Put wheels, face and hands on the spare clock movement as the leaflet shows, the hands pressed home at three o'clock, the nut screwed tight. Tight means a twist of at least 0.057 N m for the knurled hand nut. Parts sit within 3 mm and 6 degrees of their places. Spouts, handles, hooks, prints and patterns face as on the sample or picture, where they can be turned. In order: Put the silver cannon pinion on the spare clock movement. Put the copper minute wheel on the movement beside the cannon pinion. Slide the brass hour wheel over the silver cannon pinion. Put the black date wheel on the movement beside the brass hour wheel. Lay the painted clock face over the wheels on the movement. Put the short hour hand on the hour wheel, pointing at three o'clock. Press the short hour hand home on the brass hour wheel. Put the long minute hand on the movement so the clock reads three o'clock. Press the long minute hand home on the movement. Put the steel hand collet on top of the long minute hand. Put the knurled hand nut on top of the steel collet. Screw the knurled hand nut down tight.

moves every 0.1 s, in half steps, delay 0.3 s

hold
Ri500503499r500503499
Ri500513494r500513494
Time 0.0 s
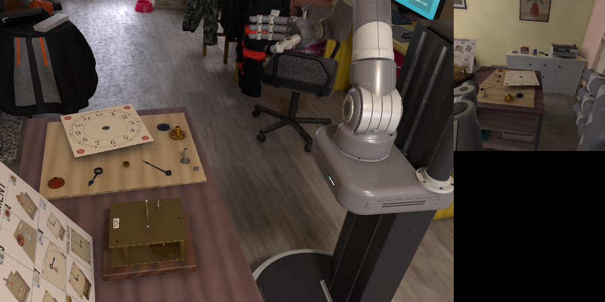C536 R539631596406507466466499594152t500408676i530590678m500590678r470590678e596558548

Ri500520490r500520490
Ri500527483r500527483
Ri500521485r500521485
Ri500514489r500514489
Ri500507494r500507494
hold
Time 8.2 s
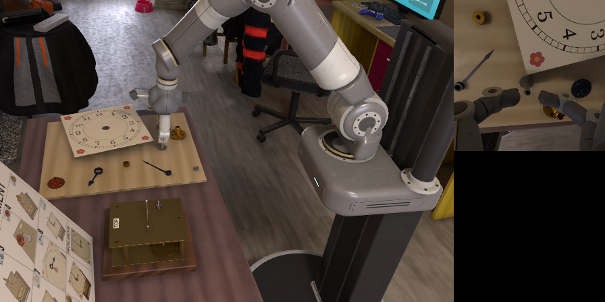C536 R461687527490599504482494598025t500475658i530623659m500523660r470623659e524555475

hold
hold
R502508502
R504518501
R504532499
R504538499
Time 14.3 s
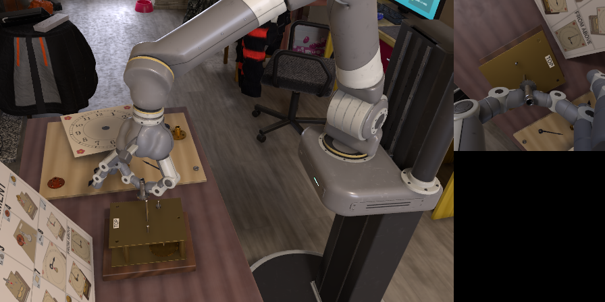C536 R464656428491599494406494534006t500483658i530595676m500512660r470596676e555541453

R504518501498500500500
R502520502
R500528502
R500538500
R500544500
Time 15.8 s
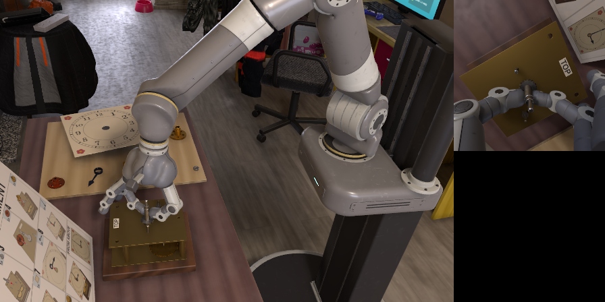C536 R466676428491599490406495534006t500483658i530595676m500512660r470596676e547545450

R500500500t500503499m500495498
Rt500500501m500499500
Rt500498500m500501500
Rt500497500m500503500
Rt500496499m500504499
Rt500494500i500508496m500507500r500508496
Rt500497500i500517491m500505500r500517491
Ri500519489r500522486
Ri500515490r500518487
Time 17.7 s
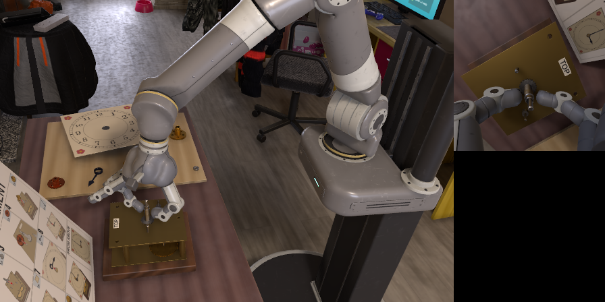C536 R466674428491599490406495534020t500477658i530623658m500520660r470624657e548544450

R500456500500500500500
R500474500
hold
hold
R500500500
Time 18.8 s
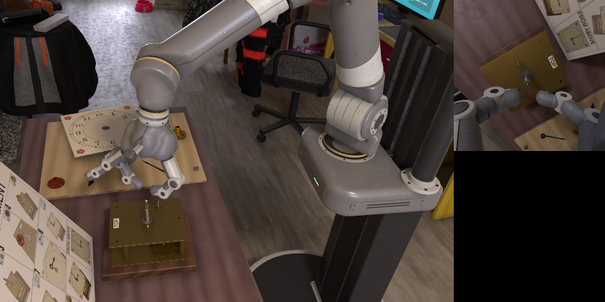C536 R466658428490599490406494534020t500477658i530622659m500520660r470624657e555540455

R455516530505480503500
R443522538507472503500
R434524544509468502500
R430526547509468502500
R430526549507466503500
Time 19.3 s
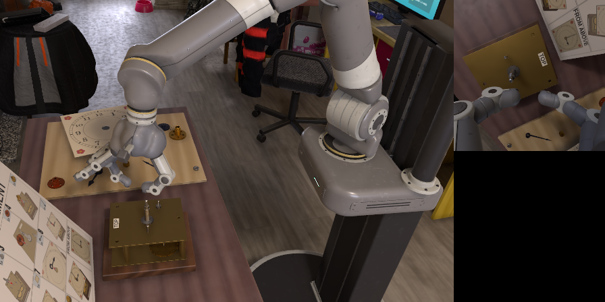C536 R458661434491599492403493521025t500475658i530622659m500523660r470624657e550542454

R430524549507466505500
R430524547507466505500
R432526547509466504500
R432526547509466504500
R430524549507468505500
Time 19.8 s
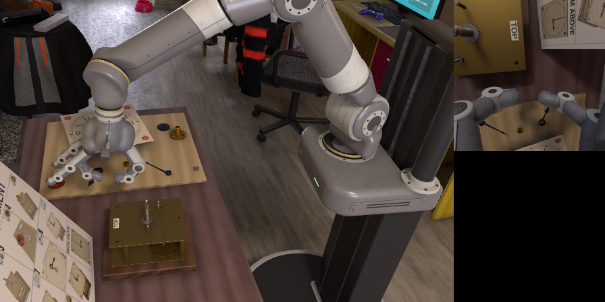C536 R438668447491600496401490488025t500475658i530622659m500523660r470624657e533551455

R430524549507468503500
R430526547509466502500
R432526545509466504500
R432524547507468505500
R432524549507468505500
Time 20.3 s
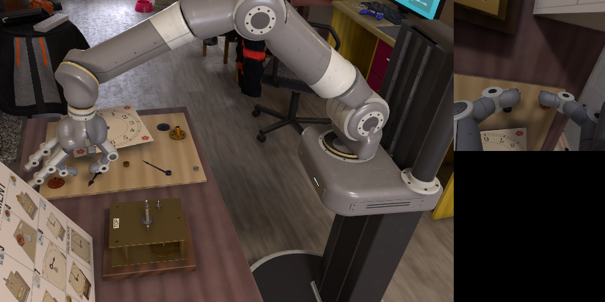C536 R419675461490599501411491456025t500475658i530622659m500523660r470624657e518564460

R432528549509466504500
R439530541507466505500
R452528532507472505500
R464524526507476505500
R478520513505484503500
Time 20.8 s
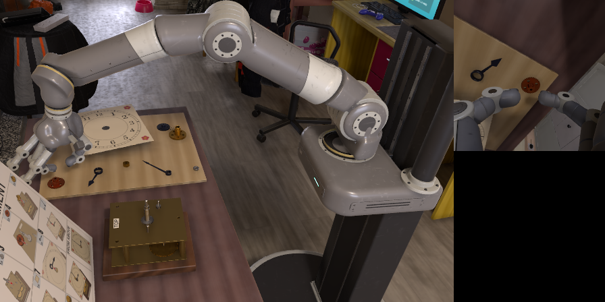C536 R400683473486599505430494429025t500475658i530622659m500523660r470624657e504580468

R491514504502490502500
R496508503500496502500
hold
hold
hold
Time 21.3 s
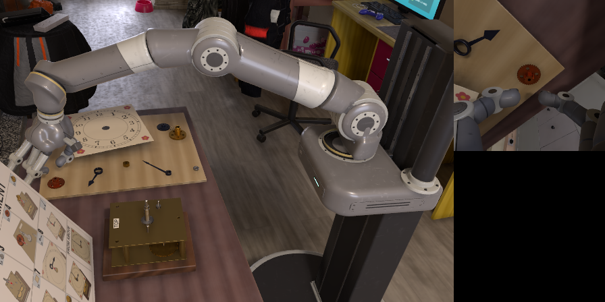C536 R393688478484598506444496418025t500475658i530622659m500523660r470624657e499590472

R502504498
R503510495
R505520493
R503528493
R502530498
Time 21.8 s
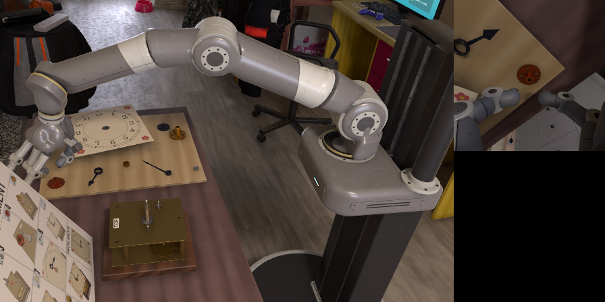C536 R393689478483598506443495418025t500475658i530622659m500523660r470624657e499590472

R500528500
R500518500
R500510500
hold
hold
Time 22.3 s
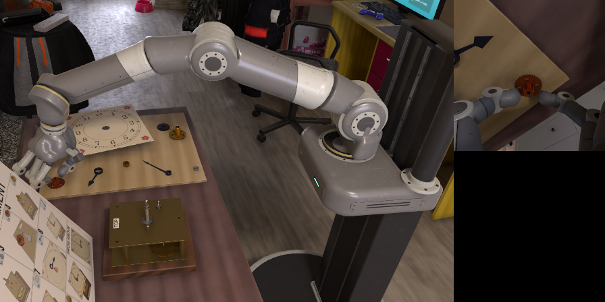C536 R394696477483598506443495418025t500475658i530622659m500523660r470624657e498593472

Rt500505500i500502498m500496500
Rt500506500m500495500
Rm500495500
Rt500504500m500495500
Rt500503500m500495500
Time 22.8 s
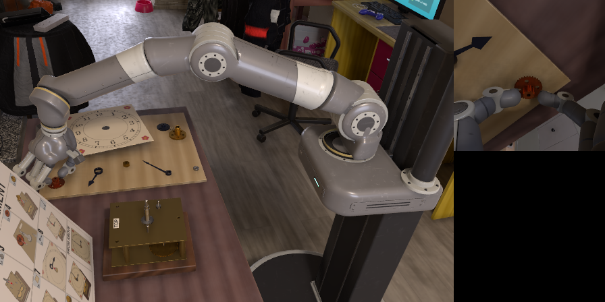C536 R394697477483598506443495418021t500477658i530622659m500521660r470624657e497593472

Rt500503500m500495500
Rt500504500m500495500
Rt500499500m500499500
Rt500501498i500502498m500497498r500499502
Rt500502498i500499501m500495497r500496504
Ri500497503r500493506
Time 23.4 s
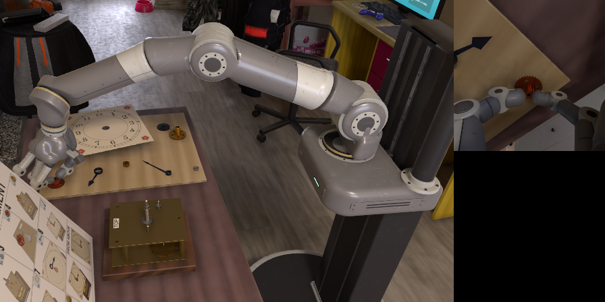C536 R394697477483598506443495418008t500483659i530621660m500514661r470624657e498593472

Rt500503499i500496503r500493506
Ri500496503r500492506
Ri500496503r500492506
Ri500495504m500495498r500493505
Rt500504498i500493505m500494497r500492505
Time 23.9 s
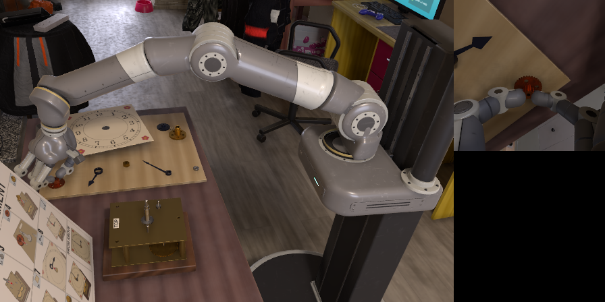C536 R394697477483598506443495418007t500483658i530617664m500513659r470618663e498593472

R502496500r500492505
R506490499r500492505
R519480494i500496502m500493497r500492504
R537468490500502500500i500495503r500494503e527446482
R560458484500504500500i500495503r500495502
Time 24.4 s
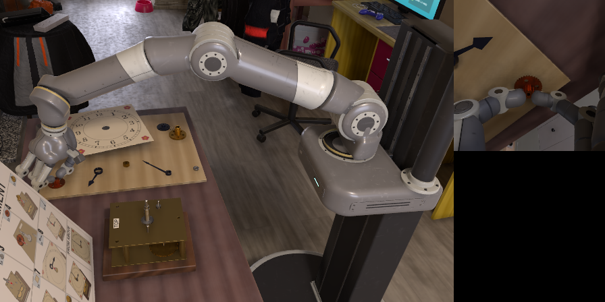C536 R394696477483598506443495418007t500483658i530609669m500513660r470606671e498593472

R578452480500506500500i500495503r500495502
R587450476500506500500
R592450473502506498500
R593448466502506498500
R590448461500508498500
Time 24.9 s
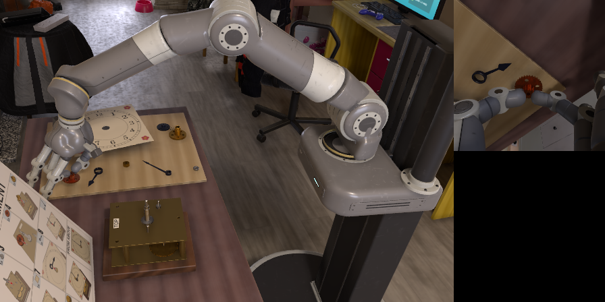C536 R409686473482598506441494420007t500483658i530602673m500513660r470596675e507576468

R587448456500508498500
R584448450502506498500
R578448443502506498500
R573448436502506498500
R567448431501508496500
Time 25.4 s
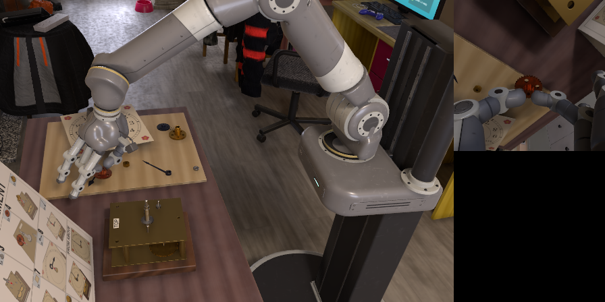C536 R434672463482598507436494424007t500483658i530601674m500513660r470595676e528554462

R562448426500508498500
R557448421500506498500
R552450418502506498500
R548452415502506498500
R543456413500506498500
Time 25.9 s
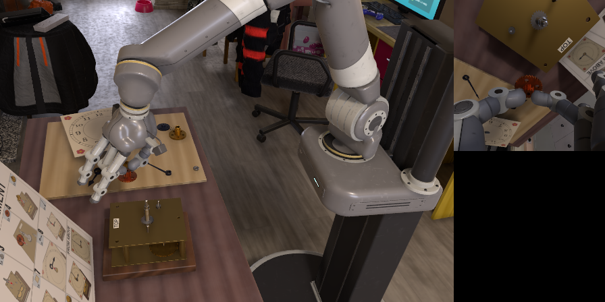C536 R453658444483598508431494428007t500483658i530601674m500513660r470595676e547543458

R536474425500506498500i500499500m500494497
R527498443500508498500
R517524462500506500500i500498501
R510538480500504500500t500503498i500497501m500495497
R505534493t500504498
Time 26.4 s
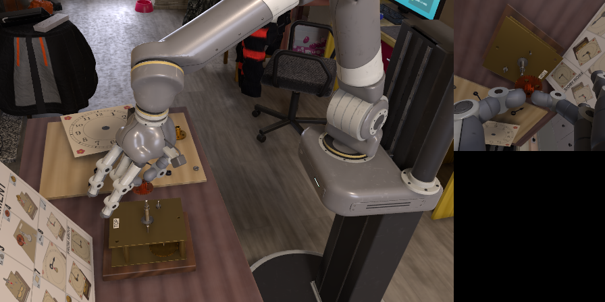C536 R465648422485598510427495432007t500483658i530600674m500513660r470595676e557539455

R500524500500502500500m500494497
R500512502i500498501
R500504500t500502499i500501500m500496499r500503499
R500500500498500500500i500506497m500497499r500507497
Ri500509495r500510495
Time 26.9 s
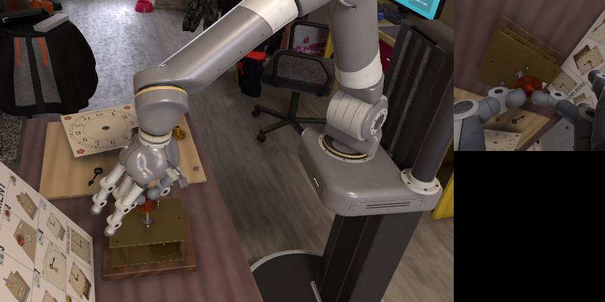C536 R467656418485598511424496435007t500483658i530597675m500513660r470595676e555541451

Ri500509495m500497498r500509495
Ri500507496r500507496
hold
R500506498502500500500
R500514498504500497500
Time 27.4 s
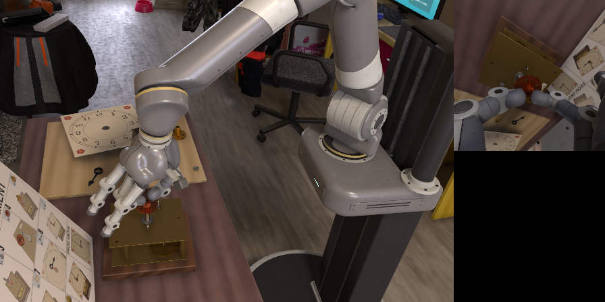C536 R467656418485598510424495435007t500483658i530606671m500513660r470605671e555541451

R502528498
R502538500502500500500i500501499r500502499
R502544500502500500500
R500544498e487512478
R498536500
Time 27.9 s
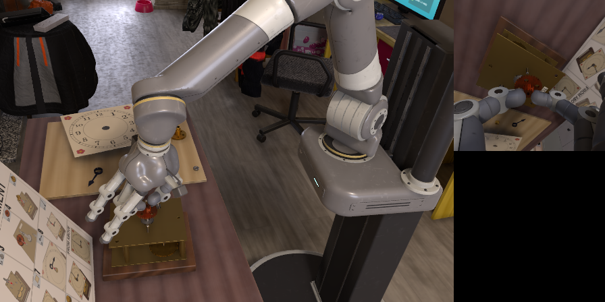C536 R467661418486598512424497435007t500483658i530608669m500513660r470608669e553543449

R498524502r500499500
R501518504
R498516502
R498520500
R500524500
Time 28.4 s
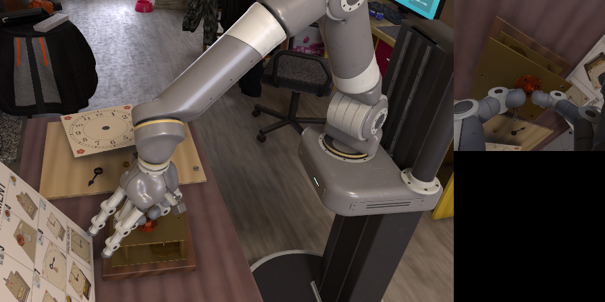C536 R467671418487598513424498435007t500483658i530609669m500513660r470609669e549546445

R500518500
R500510500
hold
R500502500
hold
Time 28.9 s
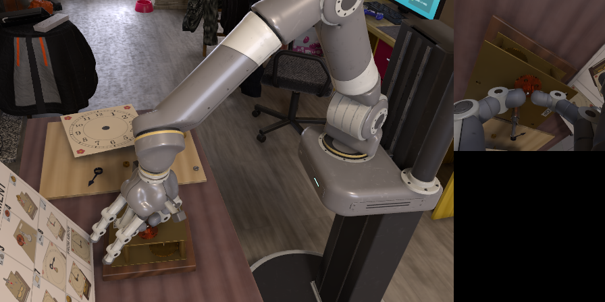C536 R467676418487598513424498435007t500482658i530609669m500512660r470609669e547548443

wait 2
Rt500501499m500499499
Rt500500501m500499500
Rt500498500m500502500
Rt500497500m500503500
Rt500495500m500505500
Ri500506496m500507500r500506496
Ri500511492r500511493
Ri500511492r500511492
Ri500509493r500508493
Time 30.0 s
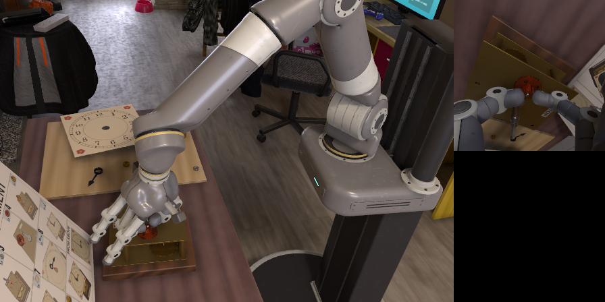C536 R467676418486598513424498435012t500480658i530609669m500515660r470609668e547548443

Ri500506495r500504496
Rr500505496
Ri500502498
R500496500r500505496
R500494500r500504496
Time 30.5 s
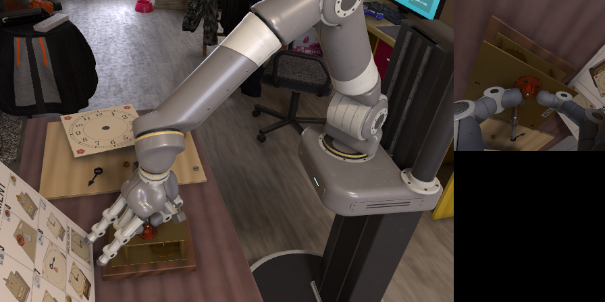C536 R467676418486598513424498435020t500477658i530622659m500521660r470618663e547548443

R500482500t500500499i500501500
R500466500
R500448500r500501499
R500432502
R500436502
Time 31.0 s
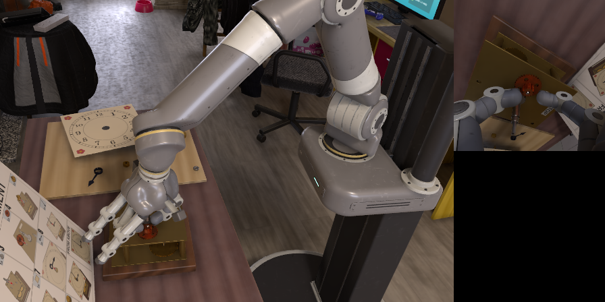C536 R467674418486598513424498435020t500477658i530625657m500521660r470624658e548547444

R500456500
R500476498
R500490498
hold
R500500502
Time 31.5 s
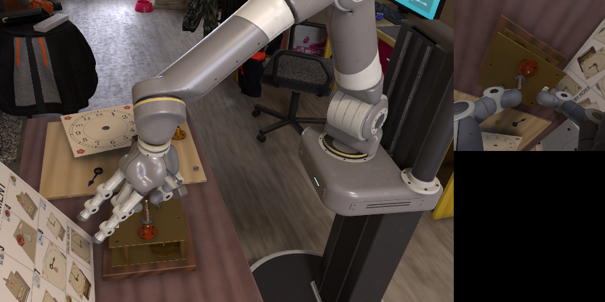C536 R467659418486598512424497435020t500477658i530625657m500521660r470625657e553542449

hold
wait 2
R500502510498504500500t500495500m500505500
R501504522496508501500
R501506543494514501500
R502506559493520504500m500502500
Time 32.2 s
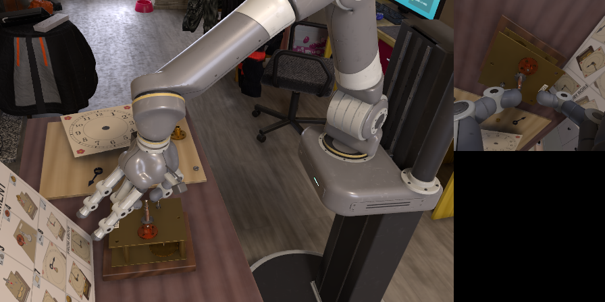C536 R467658418486598512424498435020t500477658i530625657m500521660r470625657e553542449

R502510577489528504500
R502512589486532503500
R503512595486532503500
R503512593486532503500
R503512593486532503500
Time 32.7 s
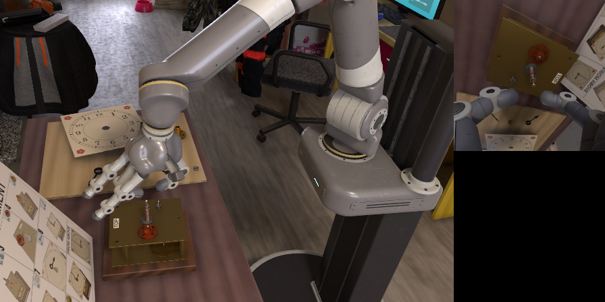C536 R467660431486599508415492448030t500472657i530625657m500526660r470625657e556539455

R503512593487532505500
R503514593487534505500
R505512593486534503500
R503514593488532502500
R503514593489532504500
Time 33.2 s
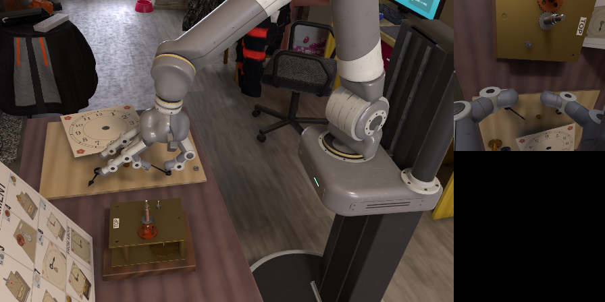C536 R468664457484599499404484479030t500472657i530625657m500526660r470625657e558536466

R505514593487532505500
R503512593487532505500
R503512593486534503500
R503514593486534503500
R505514593487532505500
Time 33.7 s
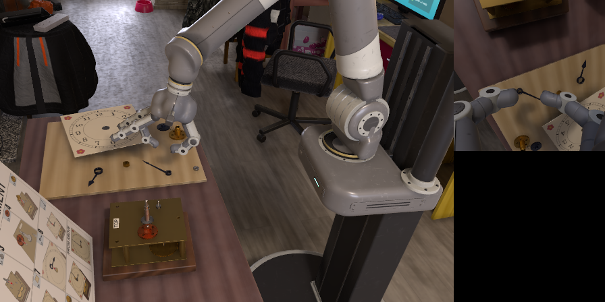C536 R469667483479597493403480512030t500472657i530625657m500526660r470625657e557536474

R505512593487532505500e477510525
R505514593488532502500
R503514591488532502500
R503514593487534505500
R505514593487534505500
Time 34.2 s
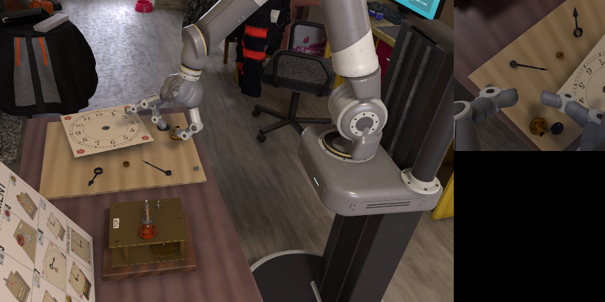C536 R470671509472595487413481545030t500472657i530625657m500526660r470625657e552538482

R504514589487532505500
R502520581489532504500
R504530567489534504500
R504540548487532505500
R502546528489528504500
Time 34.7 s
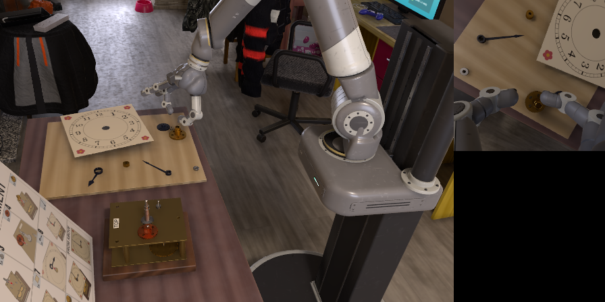C536 R471675534465592485432486572030t500472657i530625657m500526660r470625657e544543493

R501546514493524504500
R500536502495518503500
R502522500496510501500
R502510500498504500500
hold
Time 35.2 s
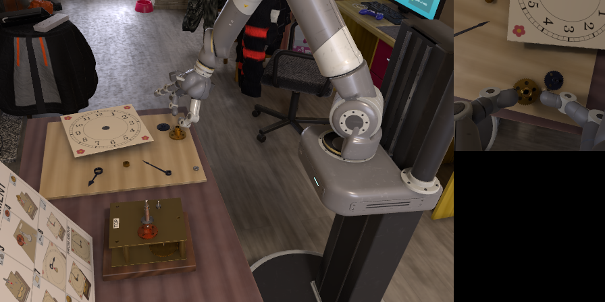C536 R471686546458590486455493589030t500472657i530625657m500526660r470625657e536549502

hold
R500500498
hold
hold
R500508500
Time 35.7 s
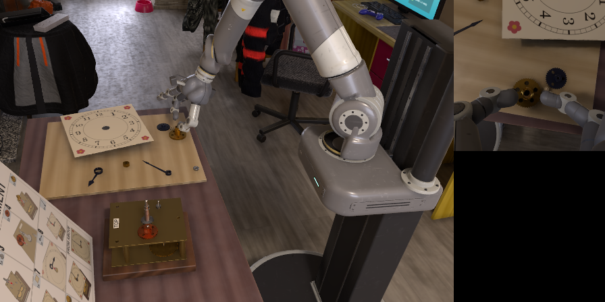C536 R471689546456589486460495591030t500472657i530625657m500526660r470625657e535550503

R500520500
R498532500
R498536500
R500530500
R500516500
R500506500
